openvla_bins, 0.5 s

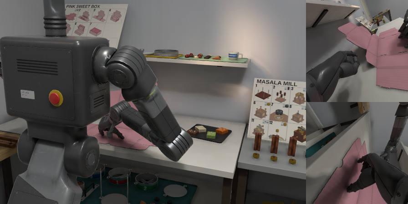R -190 153 1418, 22 60 77, -93 -11 35, 61, tips 16 -5 125, 16 99 126, 6 44 74, -10 40 66, -21 39 59. L -321 39 1634, 37 92 12, -93 37 -4, 0, tips 32 -78 94, 28 -109 122, 5 -40 64, -10 -37 59, -22 -38 54. Base. Camera 536, 2 -97 -26

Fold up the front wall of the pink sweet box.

150 105 133 90 125 141 184 119 120 126 126 133 126 128 128 128 128 128 128 128 128 128 82 123 91 152 105 163 1 128 128 128 128 128 128 128 128 128 128 128 128 128 128 128 128 128 128
